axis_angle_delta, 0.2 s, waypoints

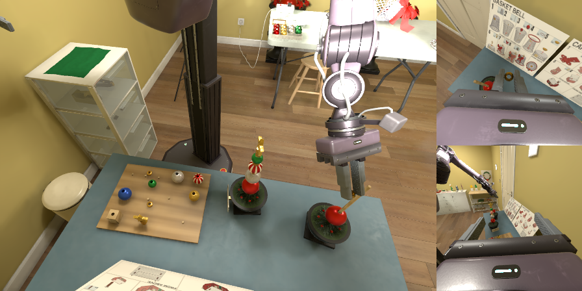R 528 -53 552, -17 98 -7, 98 18 10, 110. L 223 750 366, 36 58 -73, 85 -53 0, 20. Base. Camera 560 669 765, -49 -40 -78, -65 76 1

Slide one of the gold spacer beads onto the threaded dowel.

right position: 0.0 0.0 0.0; rotation: 0.98 0.18 -0.08 0.1
left position: -4.6 2.3 -1.0; rotation: 0.42 0.46 0.78 0.2; gripper: 1.8
base: 0.0 0.0 0.0
